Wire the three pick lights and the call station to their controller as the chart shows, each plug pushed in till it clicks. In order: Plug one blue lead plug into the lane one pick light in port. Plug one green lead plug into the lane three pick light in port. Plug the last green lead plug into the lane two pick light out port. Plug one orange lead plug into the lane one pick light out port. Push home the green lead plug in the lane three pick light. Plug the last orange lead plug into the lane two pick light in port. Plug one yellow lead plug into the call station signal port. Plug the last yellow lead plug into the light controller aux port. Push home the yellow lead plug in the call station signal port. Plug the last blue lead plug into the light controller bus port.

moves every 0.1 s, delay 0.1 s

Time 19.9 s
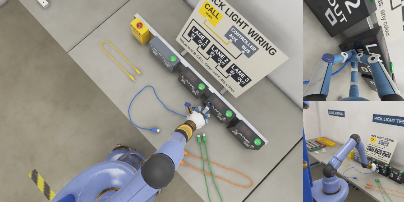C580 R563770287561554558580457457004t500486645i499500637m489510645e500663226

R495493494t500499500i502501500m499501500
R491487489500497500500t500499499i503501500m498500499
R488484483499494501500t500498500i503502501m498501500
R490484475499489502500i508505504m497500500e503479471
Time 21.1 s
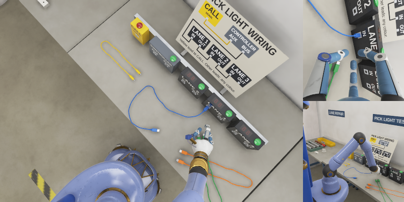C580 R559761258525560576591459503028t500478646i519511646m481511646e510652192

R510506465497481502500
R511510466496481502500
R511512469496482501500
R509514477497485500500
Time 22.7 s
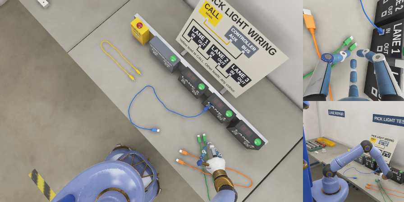C580 R565773240490570571581464546016t500485646i514508647m486508647e522665187

R497514520494502499500t500501500i498499500m502499500
R498515514t500502499i497498499m503498499
R499511507t500510495i488493493m512493493
R500506503t500502501i499500501m501499501
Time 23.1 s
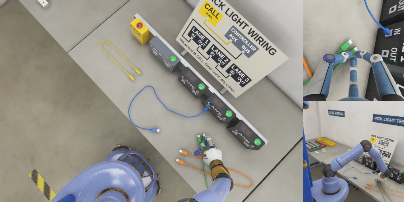C580 R564779247492574567582466547006t500488645i509505645m491505645e522666194

R502502502t500503499i495497497m505497497
R504501502t500497502i503502503m497502503
R508501503t500501500i498499499m501499500
R511501504t500506497i491496495m507496496
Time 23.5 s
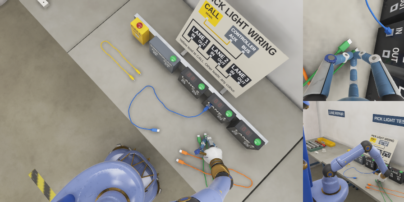C580 R565779248493574567582466547002t500490645i508504645m494504644e522668195

R513501505t500512494i484492490m513492491
R512501504t500509495i487493492m511493492
R509500503t500507496i489495493m510494494
R506500502t500506497i490495494m508495495
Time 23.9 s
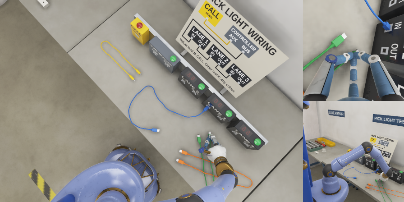C580 R570780250492574567582466547000t500492644i506503644m495503644e524670196

R503497502t500498501i501501501m498501501
R501494500t500500501i499500500m500500501
R500493498503500500500t500497500i502502500m497502500
R501494495505500501500t500492501i507505501m492505501
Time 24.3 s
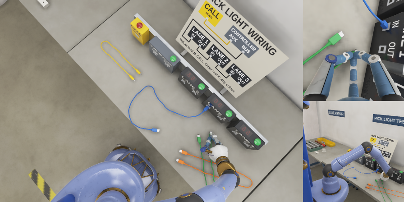C580 R571778251493574567582466547001t500491646i507503645m493504645e524670197

R501496494507500501500t500488501i511507502m488507502
R501498494507500501500t500490501i510506502
hold
R500499499i503502500
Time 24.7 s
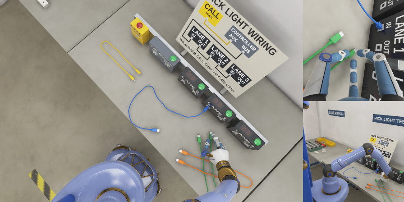C580 R571777248492567573582463543025t500479647i518510647m482510647e525671192

hold
hold
hold
R500501501500502500500
R500502502500504500500
